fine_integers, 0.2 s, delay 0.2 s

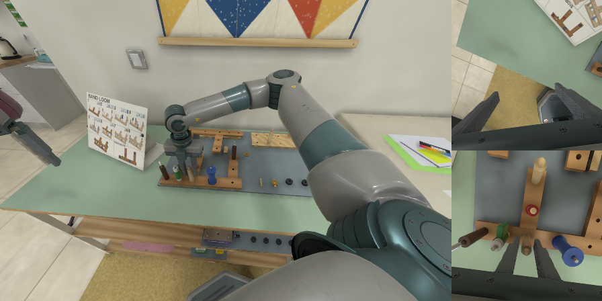R 548 -94 79, 0 0 -100, -53 -85 0, 33. L 632 336 252, 0 0 -100, 0 -100 0, 128. Base. Head -28 43. Camera 126 -38 584, 64 -34 -69, -47 -88 0
54782,-9388,7866,-30202,8620,48,3273,63171,33641,25164,31406,15,-36,12800,0,0,0,-4880,7562

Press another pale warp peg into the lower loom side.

54901,-10468,15607,-30200,8616,48,3273,63177,33636,25149,31411,16,-20,12800,-6,-5,4,-4875,7563
